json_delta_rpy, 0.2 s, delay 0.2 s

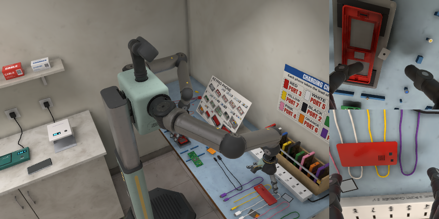R 455 -523 926, 0 1 -100, 0 100 1, 126, tips 0 -76 145, 23 103 129, 0 74 147, -23 103 129. L 307 42 894, 1 1 -100, 99 13 1, 59, tips 0 40 138, 23 -102 129, 0 -38 139, -23 -102 129. Base. Camera -286 -1141 2066, 29 75 -59, 90 -43 -10

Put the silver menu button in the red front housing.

{"left": {"position": {"x": -0.2, "y": 2.5, "z": -1.5}, "rotation": {"roll": 0.1, "pitch": 0.1, "yaw": 15.1}, "grip": 0.27, "thumb": {"thumb_x": 0.0, "thumb_y": -1.5, "thumb_z": 0.0}, "middle": {"middle_x": 0.0, "middle_y": 6.2, "middle_z": 0.1}}}
